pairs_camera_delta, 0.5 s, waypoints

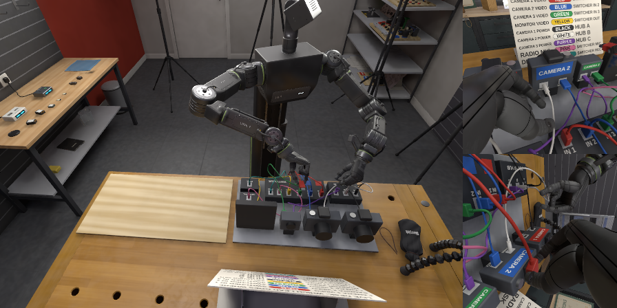R 261 102 948, 9 100 0, 99 -9 9, 7, tips 13 25 104, 13 52 105, 5 38 52, -8 36 47, -18 36 43. L 421 104 1001, -61 54 58, 8 -68 73, 8, tips 12 -24 104, 13 -54 105, 6 -36 62, -8 -33 56, -18 -32 50. Base. Camera 925, -4 -73 -68

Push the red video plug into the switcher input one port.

R: position x=+81 y=+15 z=+4 rotation rx=-4.0 ry=+7.4 rz=+4.8 grip=-7 thumb thumb_x=+2 thumb_y=+19 thumb_z=-7 index index_x=+3 index_y=-19 index_z=-7 middle middle_x=+0 middle_y=+0 middle_z=+0 ring ring_x=+0 ring_y=+0 ring_z=+0 little little_x=+0 little_y=+0 little_z=+0 | L: position x=+53 y=+3 z=-91 rotation rx=+4.3 ry=-8.4 rz=-9.7 grip=-1 thumb thumb_x=+0 thumb_y=+1 thumb_z=+0 index index_x=+0 index_y=+0 index_z=+0 middle middle_x=+0 middle_y=+0 middle_z=+0 ring ring_x=+0 ring_y=+0 ring_z=-1 little little_x=+0 little_y=+0 little_z=+0 | base forward=+0 left=+0 turn_left=+0.0
